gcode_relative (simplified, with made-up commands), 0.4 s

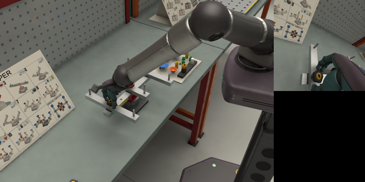R 564 197 121, 0 0 -100, 75 -66 0, 42, tips 15 18 124, 24 75 125, 6 75 125, -10 40 65, -22 39 60. Base. Camera 165 952 909, 27 -71 -65, -94 -35 0

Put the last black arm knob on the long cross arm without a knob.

G91 G1 X-0.5 Y28.5 Z36.0 A0.0 B0.0 C5.1 S42.7
